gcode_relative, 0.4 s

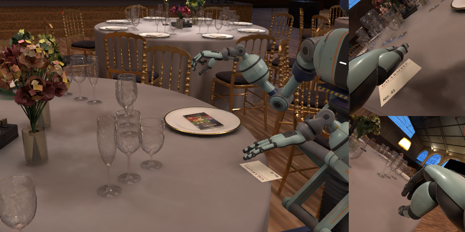R 422 -602 906, 52 -22 -82, 76 -31 57, 21, tips 15 28 125, 23 64 125, 6 65 126, -10 40 66. L 475 135 767, 23 -6 -97, -94 24 -23, 26, tips 55 -104 74, 27 -144 97, 2 -145 110, -17 -144 97. Camera 1178 1093 1344, -33 -88 -34, -94 35 2

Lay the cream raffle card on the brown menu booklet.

T2 G91 G1 X-6.6 Y52.4 Z29.6 A-3.6 B-13.8 C-0.2 S30.0
T2 M100 (middle) 1.1 -3.6 -3.6
